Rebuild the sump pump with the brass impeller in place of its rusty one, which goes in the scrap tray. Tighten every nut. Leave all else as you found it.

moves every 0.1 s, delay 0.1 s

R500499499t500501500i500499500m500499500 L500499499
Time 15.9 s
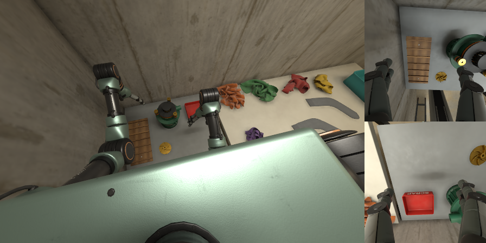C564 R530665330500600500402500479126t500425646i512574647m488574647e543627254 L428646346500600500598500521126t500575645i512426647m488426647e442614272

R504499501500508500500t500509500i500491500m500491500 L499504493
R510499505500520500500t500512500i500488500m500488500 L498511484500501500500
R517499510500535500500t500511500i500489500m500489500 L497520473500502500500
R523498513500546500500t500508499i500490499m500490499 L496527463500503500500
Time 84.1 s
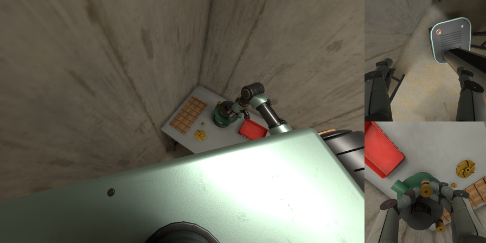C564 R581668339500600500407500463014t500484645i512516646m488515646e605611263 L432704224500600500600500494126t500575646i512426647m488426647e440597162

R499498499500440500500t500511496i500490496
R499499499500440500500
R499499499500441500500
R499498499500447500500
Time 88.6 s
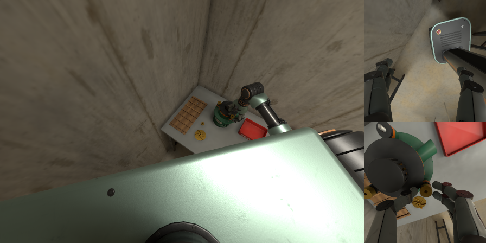C564 R581668339500600500552500415029t500476646i512522647m488522647e604612263 L432704224500600500600500494126t500575646i512426647m488426647e440597162

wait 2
Rt500501500i500498500m500499500
R500499499500499500500t500505500i500494500m500495500
R500499499500497500500
R500499500500495500500t500505500i500494500m500495500
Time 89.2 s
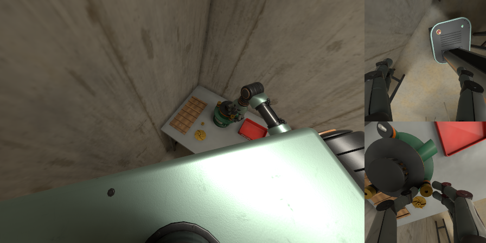C564 R580668339499600500552500415026t500478646i512521647m488521647e605612263 L432704224500600500600500494126t500575646i512426647m488426647e440597162

R500499500500491500500i500498500
R499499500500481500500t500506498i500494498m500496499
R499499499500470500500t500512495i500489496m500491497
R499499499500456500500t500517493i500485494m500488495
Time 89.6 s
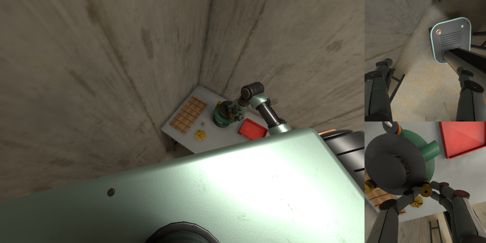C564 R581668339499600500564500423019t500481646i512518647m488517647e605612264 L432704224500600500600500494126t500575646i512426647m488426647e440597162

R499499499500446500500t500515493
R499499499500441500500t500512495i500489496m500492497
R499499498500440500500t500511496i500490497
R499499498500440500500
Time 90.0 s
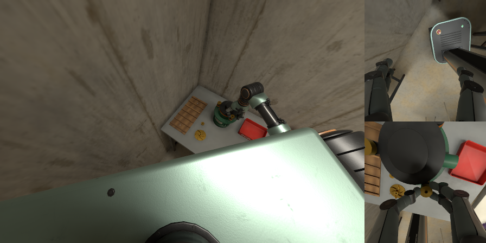C564 R580668339500600499600500492015t500483645i512516646m488515646e604612264 L432704224500600500600500494126t500575646i512426647m488426647e440597162

R500499498500439500500
R500499499500439500500
R500499499500440500500i500489496
R500499499500440500500
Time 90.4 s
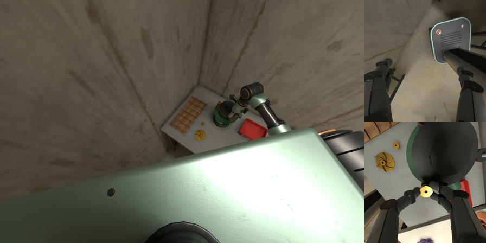C564 R581668338500600499578500562015t500483645i512516647m488515646e604612263 L432704224500600500600500494126t500575646i512426647m488426647e440597162

R500499499500439501500
R500499499500440500500
R500499499500439500500
R500499499500440500500m500493498
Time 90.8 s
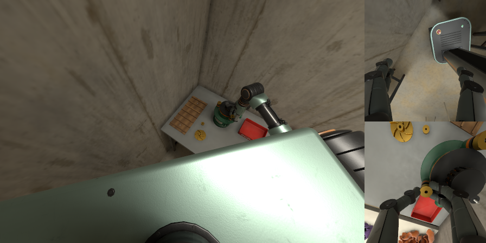C564 R581668338501600500495500600015t500483645i512516647m488515646e605611263 L432704224500600500600500494126t500575646i512426647m488426647e440597162

R500499500500440500500
R500499500500439500500t500512495m500492497
R500499500500440500500t500511496i500490496
R500499500500440500500
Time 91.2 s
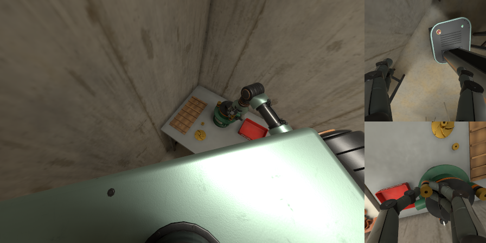C564 R581668338500600500429500570015t500483645i512516647m488515646e606611263 L432704224500600500600500494126t500575646i512426647m488426647e440597162

R500499500500440499500
R499499500500440499500
R499499500500441500500
R499499500500440500500
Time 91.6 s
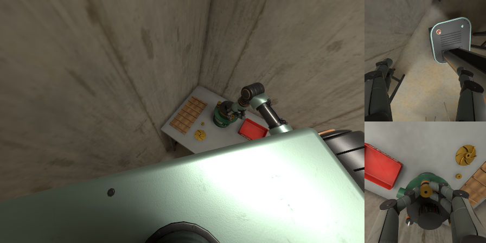C564 R581668339500600501400500494015t500483645i512515646m488515646e606611263 L432704224500600500600500494126t500575646i512426647m488426647e440597162

R499499500500439500500t500512495i500490496
R499499500500439500500i500490497m500493498
R499499500500439500500
R499499500500441500500
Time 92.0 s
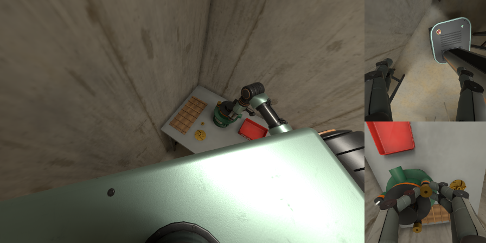C564 R581668339500600500447500415015t500483645i512515647m488515646e605611263 L432704224500600500600500494126t500575646i512426647m488426647e440597162

R499499500500447500500t500511496
R499499499500456500500
R499499499500474500500
hold
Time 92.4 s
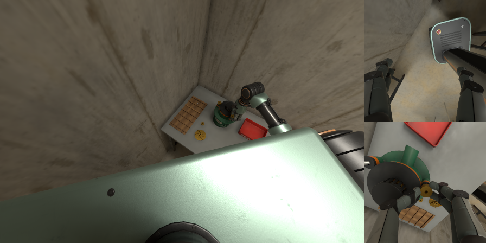C564 R581668339499600500512500401015t500483645i512515647m488515646e605611264 L432704224500600500600500494126t500575646i512426647m488426647e440597162

R499499500500498500500
hold
hold
R499497499501503500500t500510497i500491497m500494498
R500496499500507500500t500504499i500496499m500497499
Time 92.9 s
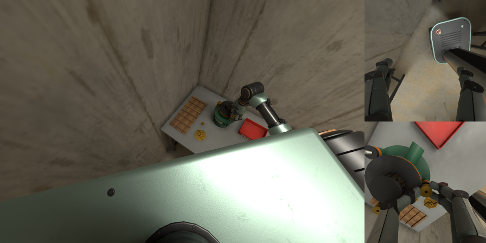C564 R581668339499600500516500401015t500483645i512516647m488515646e605611264 L432704224500600500600500494126t500575646i512426647m488426647e440597162

R500495500500518500500t500499500i500501500m500501500
R500493500500530500500t500499500i500502500m500502500
R500494499500543499500t500497500i500503500m500503500
R500497499500554500500t500496499i500503499m500503499
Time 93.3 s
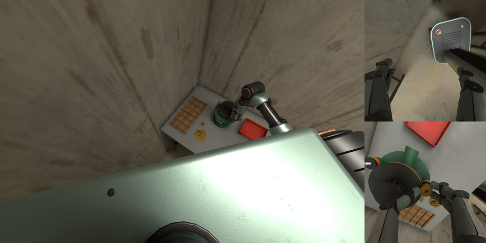C564 R581666339499600500485500401020t500481646i512518647m488518647e606610264 L432704224500600500600500494126t500575646i512426647m488426647e440597162

R499500499500559500500t500495499i500505499m500504499
R500500499500560500500t500497500m500504500
R500500499500560500500i500503500
R500499499500561500500i500501500
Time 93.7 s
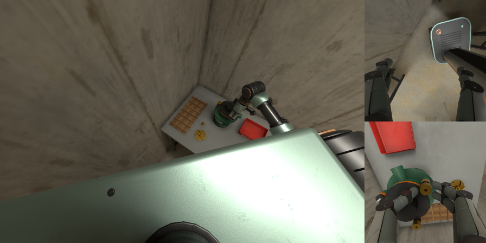C564 R581666339500600500417500444028t500477645i512522646m488522646e606610263 L432704224500600500600500494126t500575646i512426647m488426647e440597162

R500499498500560500500
R500499498500561500500
R499500499500560500500
R499500499500561500500
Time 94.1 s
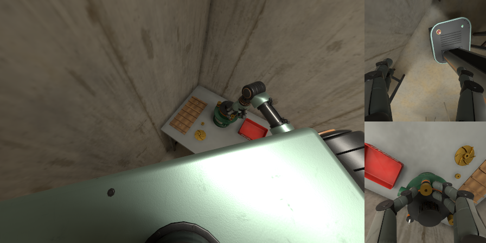C564 R581666339500600500401500514029t500476646i512523646m488522646e607610263 L432704224500600500600500494126t500575646i512426647m488426647e440597162

R499499499500560500500
R499499499500560500500
R499499499500560500500
R499500499500560500500
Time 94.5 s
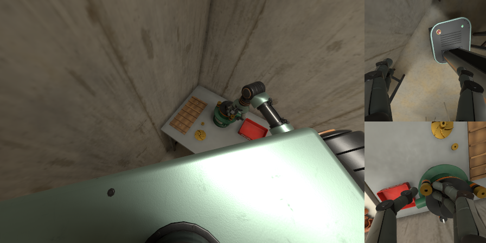C564 R581666338500600500455500589029t500476646i512523646m488523647e606611263 L432704224500600500600500494126t500575646i512426647m488426647e440597162

R499500499500560500500
R498499500500561500500
R498499500500561500500
R499499500500561500500
